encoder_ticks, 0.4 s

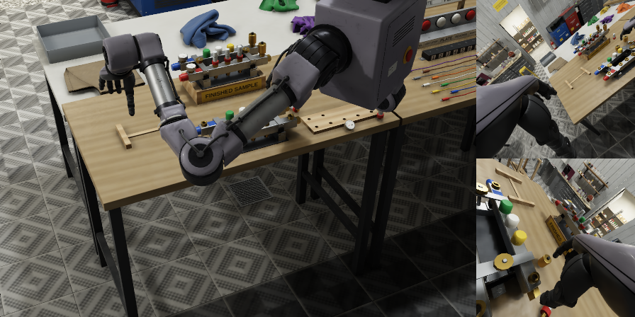R joints -7 10 106 5 -60 0, 456 -337 121, 5 -9 -99, 100 4 4, 48, tips 15 5 125, 25 92 126, 5 44 75, -11 40 66, -27 38 59. L joints 23 63 119 80 -86 -3, 480 400 458, 0 0 -100, -82 57 0, 96, tips 15 12 123, 26 -105 124, 5 -106 125, -16 -106 122, -40 -102 103. Torso joints 704. Base. Camera -564 1357 1335, 46 -64 -61, -82 -58 -1
1973,2167,3253,2104,1369,2047,48,15,5,125,25,92,126,5,44,75,-11,40,66,-27,38,59,2310,2761,3400,2960,1068,2009,96,15,12,123,26,-105,124,5,-106,125,-16,-106,122,-40,-102,103,704,0,0,2048

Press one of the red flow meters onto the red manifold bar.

1939,2325,3200,2432,1512,1652,25,15,22,125,23,76,126,5,43,75,-11,40,66,-27,38,59,2310,2760,3400,2959,1067,2009,96,15,12,123,26,-105,124,5,-106,125,-16,-106,122,-40,-102,103,704,0,0,2048
